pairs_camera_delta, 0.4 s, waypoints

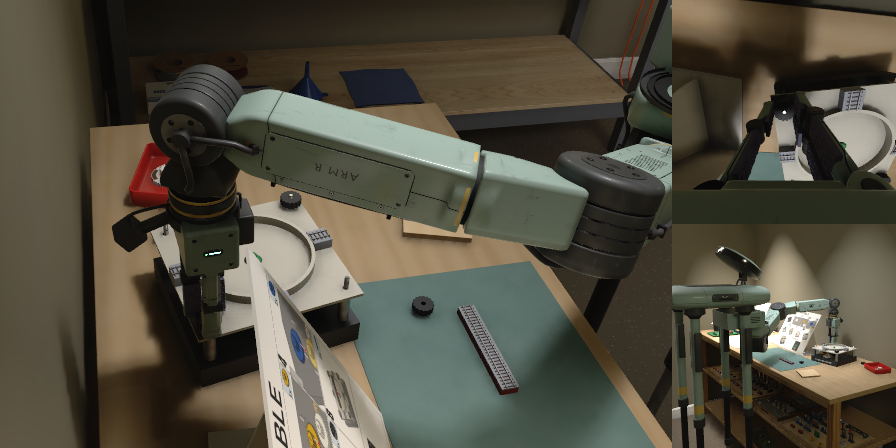R -138 94 819, -7 77 63, -33 -62 72, 24. Base. Camera 703, 7 -77 -63

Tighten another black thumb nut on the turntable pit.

position x=+0 y=-1 z=+1 rotation rx=-3.8 ry=+39.8 rz=+32.4 grip=-24 | base forward=+0 left=+0 turn_left=+0.0
